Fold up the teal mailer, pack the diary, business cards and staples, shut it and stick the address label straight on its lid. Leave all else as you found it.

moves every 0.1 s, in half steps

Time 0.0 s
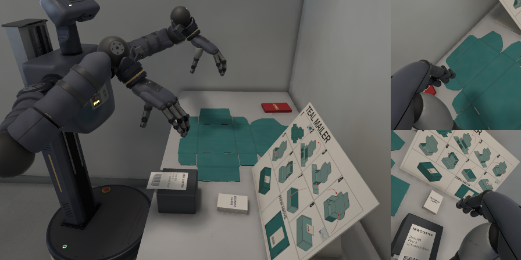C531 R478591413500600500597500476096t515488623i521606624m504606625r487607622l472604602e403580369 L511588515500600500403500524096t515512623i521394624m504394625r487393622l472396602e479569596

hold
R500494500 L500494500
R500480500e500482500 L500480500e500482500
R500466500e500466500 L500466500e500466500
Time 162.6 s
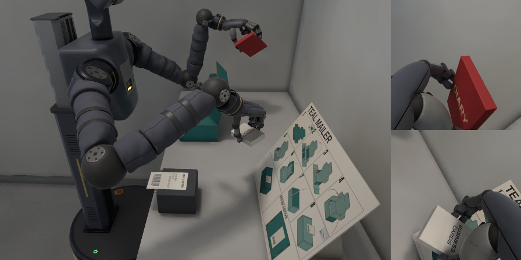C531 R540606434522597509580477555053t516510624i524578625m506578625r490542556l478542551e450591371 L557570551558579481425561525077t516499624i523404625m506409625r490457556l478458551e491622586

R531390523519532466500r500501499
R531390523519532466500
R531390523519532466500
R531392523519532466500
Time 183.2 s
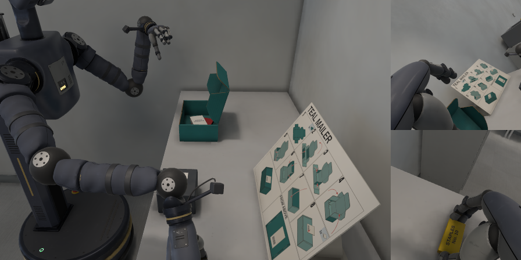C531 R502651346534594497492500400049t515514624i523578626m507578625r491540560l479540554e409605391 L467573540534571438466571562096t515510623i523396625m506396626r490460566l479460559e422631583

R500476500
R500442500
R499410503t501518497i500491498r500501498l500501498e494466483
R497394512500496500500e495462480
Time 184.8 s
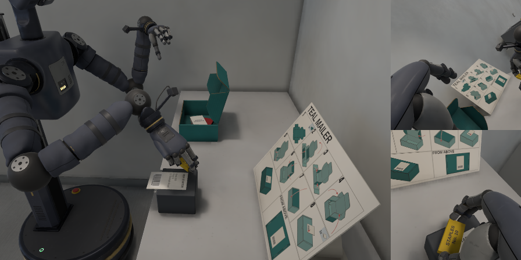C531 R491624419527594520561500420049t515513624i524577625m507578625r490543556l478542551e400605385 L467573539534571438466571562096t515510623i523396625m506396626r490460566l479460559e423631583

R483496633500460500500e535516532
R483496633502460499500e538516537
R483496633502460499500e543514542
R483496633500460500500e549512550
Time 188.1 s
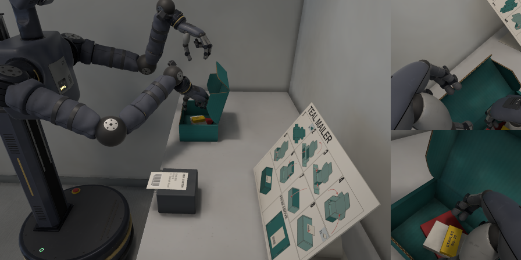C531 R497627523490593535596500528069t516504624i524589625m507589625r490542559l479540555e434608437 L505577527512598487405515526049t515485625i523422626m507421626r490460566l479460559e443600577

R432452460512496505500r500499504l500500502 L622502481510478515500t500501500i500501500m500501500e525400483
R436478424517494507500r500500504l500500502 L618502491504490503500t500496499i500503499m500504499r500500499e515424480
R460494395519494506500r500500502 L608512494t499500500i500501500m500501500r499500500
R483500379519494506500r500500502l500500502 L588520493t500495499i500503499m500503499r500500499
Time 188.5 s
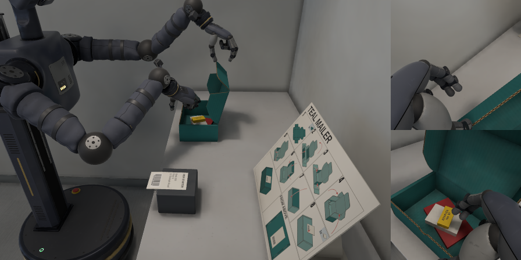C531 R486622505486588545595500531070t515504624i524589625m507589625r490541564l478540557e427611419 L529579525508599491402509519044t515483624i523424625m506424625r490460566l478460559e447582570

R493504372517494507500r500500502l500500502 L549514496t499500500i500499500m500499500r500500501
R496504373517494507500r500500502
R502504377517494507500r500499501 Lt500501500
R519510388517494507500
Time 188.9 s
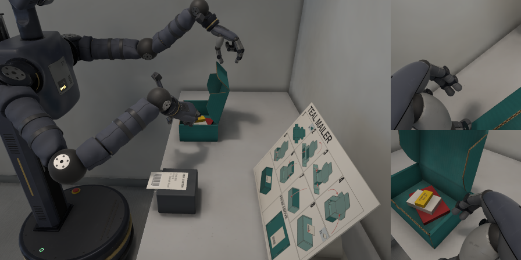C531 R486623478479581555594500535071t515504624i524589625m507589625r490540566l478540559e413614401 L533580525509599491402511519044t515483624i523424625m506424625r490460566l478460559e447579567

R556526428516496506500l501499501 L502502499
R590540470513496505500
R600544500509496505500
R597544513505498502500
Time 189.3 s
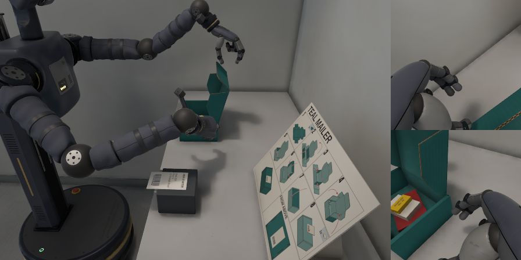C531 R502630472475575562593500537071t515504624i524589625m507589625r490540566l479539560e419614408 L533581525509599491402511519044t515483624i523424625m506424625r490460566l478460559e447579567

R590544516
R582540513
R552526510
hold
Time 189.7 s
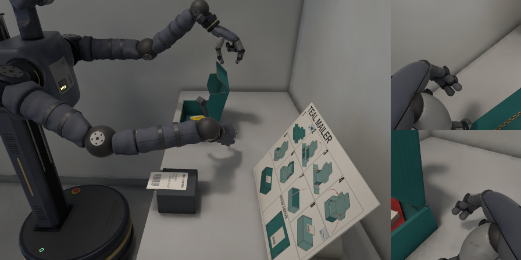C531 R518638475474574563593500538071t515504624i524589625m507589625r490540566l479539560e430608424 L533581525509599491402511519044t515483624i523424625m506424625r490460566l478460559e447579567

R503500501
hold
R501500502
L501502502
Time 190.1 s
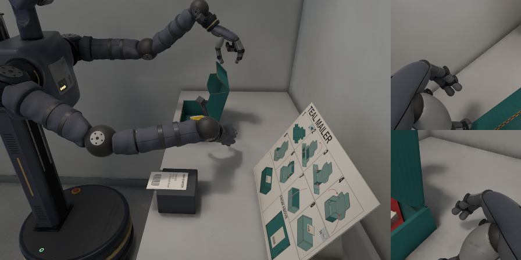C531 R519638475475574562593500537071t515504624i524589625m507589625r490540566l479539560e430608424 L533580525509599491402511519044t515483624i523424625m506424625r490460566l478460559e447579567

L500524500
L495546498501500502500
L467546501500500504500
R499500503 L436532505502500508500
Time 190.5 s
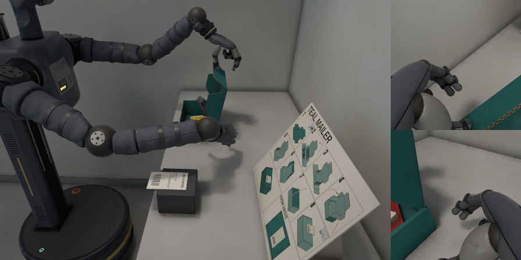C531 R519638475475574562593500537071t515504624i524589625m507589625r490540566l479539560e430608424 L528588525507599491402509519044t515482624i523424625m506423625r490460566l478460559e447586570

R497504521 L420528505503500510500
R498512541 L420532505501500511500t500501500
R497516553e504508518 L427542505501500511500t500502501
R497516553e501508515 L434548506502500508500
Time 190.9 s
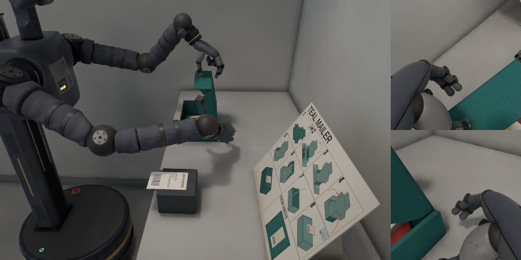C531 R518640482475574562593500537071t515504624i524589625m507589625r490540566l479539560e431610427 L513595526501600492402503519044t515482624i523424625m506423625r490460566l478460559e443598577

R491510545 L439552503499500498500t499502501
R484504535 L442554504497500486500
R487502520 L443554506493500468500
L444550505492500455500e428588566
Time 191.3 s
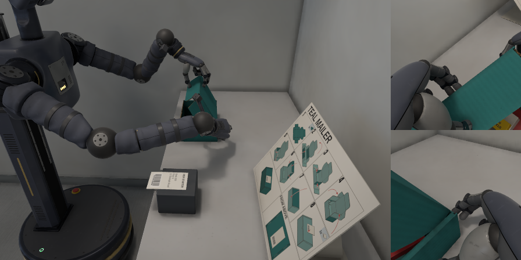C531 R516642490475574562593500537071t515504624i524589625m507589625r490540566l479539560e430612428 L501606527513599490403515518046t515484625i523423625m506423625r490460566l478460559e435614585

L462534503493502468500
Li501500500
hold
Lt500499499
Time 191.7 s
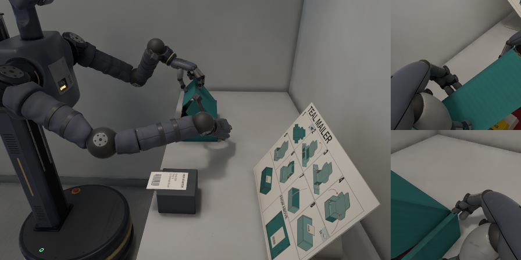C531 R516642490475574562593500537071t515504624i524589625m507589625r490540566l479539560e430612428 L497610527527595487406529518047t514485625i524423625m506423625r490460566l478460559e428621592

Li500501500
hold
R500498500 Lt500498500
Lt500499500
Lt501494500i499503500m500502500r500500499
Lt501490499i499505500m500504499r500500497l500500498
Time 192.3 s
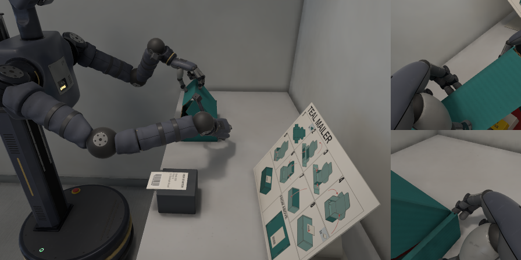C531 R516641490475574562593500537071t515504624i524589625m507589625r490540566l479539560e430612428 L497610527527595487406529519047t515485624i524422625m506423625r490460566l478460559e428621592

Lt501489499m500505499l501500497
Lt500492499r500500497
Lt500496500r500500497l501499498
Lt500498500m500502500r500500497l500500498
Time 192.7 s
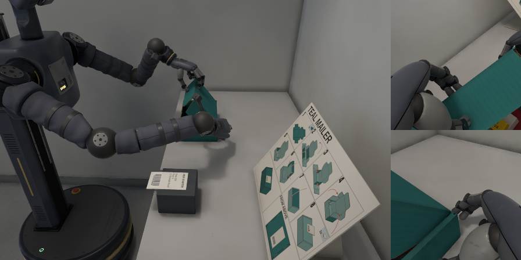C531 R516641490475574562593500537071t515504624i524589625m507589625r490540566l479539560e430612428 L497610527527595487406529519039t515479624i523424625m507426625r490460562l479460556e428621591

L497504499501500497500t500499500i500502500l500500498
R495500498 L491516500499498489500t499500500m500501500r500499499l500500499
R490500498500498500500 L484530499497498484500i500501500r500499501l500500501
L482538500497500486500t500501500l500500502
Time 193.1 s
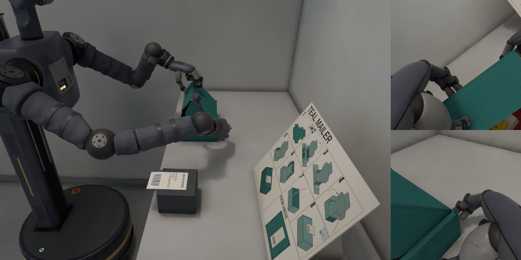C531 R515641490475574562593500538071t515504624i524589625m507589625r490540566l479539560e429613427 L495612527533593486408535517039t515480624i524425626m507426625r490459561l479460555e424625593

L488538499497500490500m500499500r500500502
L502540499499500498500t501500500l500501502
L508540498500500504500r500500502
L506540499501500502500i500499500m500501500
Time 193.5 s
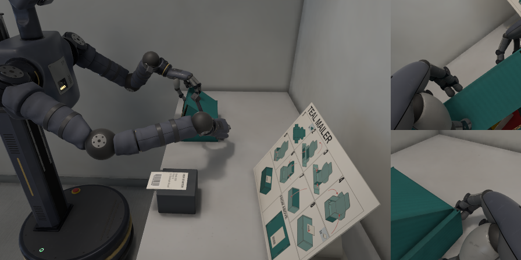C531 R514641490475574562592500538071t515504624i524590625m507589625r490540566l479539560e429613427 L494620527536592486409538517043t515483624i524425626m507425625r490459563l478461557e419629595

L500540500499500494500m500501500
L491538500498500487500l501500501
Ri500498500 L485532501497500486500m500501500
L489520501t500496500i500501500r500500501
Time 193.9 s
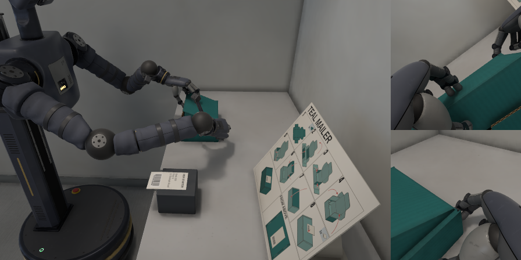C531 R515641490475574562593500538071t515504624i524590625m507589625r490540566l479539560e429613427 L493627527543589485412545517047t515486625i524423626m507423625r490459564l479461558e412634597

hold
Lt500495500
Ri500498501 Lt500493500i500503500m500504500r500500499l500500499
L498500501501500506500t500495500i500502500m500503500
L489488501502500523500t500499500i500501500m500501500r500500499l500499500
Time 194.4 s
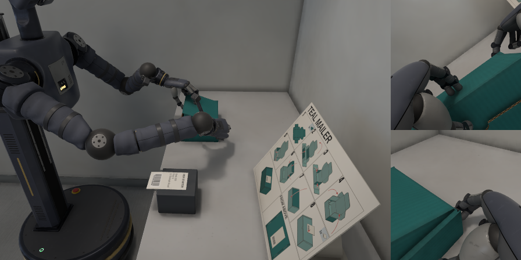C531 R515641490475574562593500538071t515504624i524590626m507589625r490540566l479539560e429613427 L492627527542589485412544517047t515485625i524424626m507423626r491459564l479461558e411634598

Ri500497500 L480478501507500541500t500502500i500499500m500500499r500500501l500500501
L476480501510500548500i500498500m500498500
L473490500510500548500t500502500i500497500m500498500
Ri499500500 L476508501508502543500
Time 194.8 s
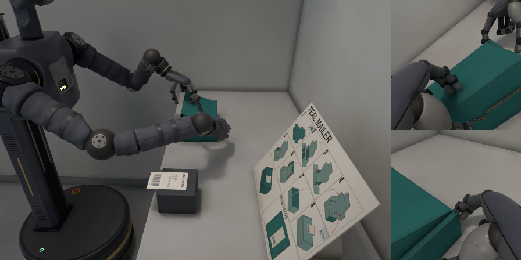C531 R514641490475574562592500538070t515504624i524587626m507589625r490540566l479539560e429613427 L486624527511599490402512518051t515487625i524422626m507419626r491459565l479461559e423627592

Ri500502500 L480524501506502535500
L487532502506500522500i500499500m500503500
L491530500503500510500
L493528499500500504500
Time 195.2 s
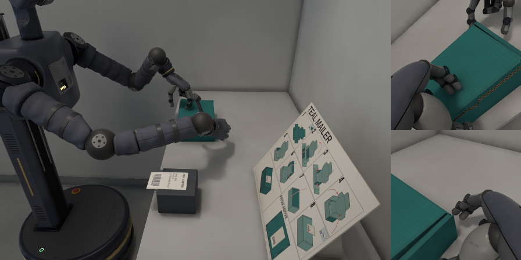C531 R515641490475574562592500538070t515504624i524589626m507589625r490540566l479539560e429613427 L482630527493600494402495519051t515487625i524421626m507421626r491459565l479461559e424626590

L494524501
L496514502501500502500
L498506501m500501500
Lm499502500
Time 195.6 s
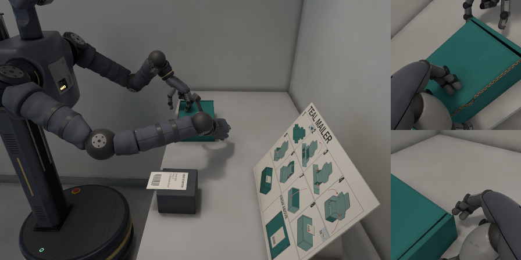C531 R514641490475574562592500538070t515504624i524589626m507589625r490540566l479539560e429613427 L481632527493600494402494519051t515487625i524421626m507421625r491459565l479461559e423628590

hold
R502496495t500505500i500496500m500495500 L498498501t500495499i500505499m499505500r499501501l500500501
R511484472t500512500i500489500m500488500 L502464504501502502500t500488499i500512499m500512500
R514464451t499512500i500489500m500488500 L512432510501510502500t500488500i500512500m500512500r500500501
R498432450t499511500i500489500m500488500 L537434531503532501500t500489500i500511500m500512500
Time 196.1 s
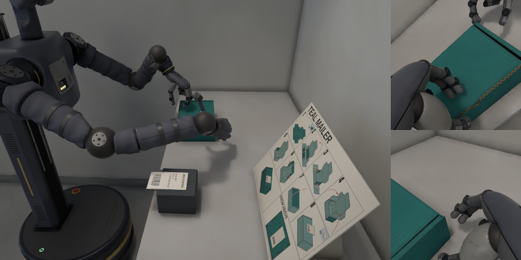C531 R516638484474574562592500538051t515513624i524580626m507579625r490540566l479539560e430610425 L482625528491599495403493522031t515477624i524431625m506431625r490460566l479461560e426624590

R472410460501500497500t500510500i500488500m500488500 L559454552507554501500t500490500m500505500
R441408471501494488500t500509500i500494500m500495500 L570468566507566501500t500496500i500505500m500505500
R416422474501486479500t500504500i500494500m500495500e449510418 L574476569507570501500t500496500i500504500
R392440479502478468500t500503500e431522413 L573478567509572500500t500500499i499500500m500501500
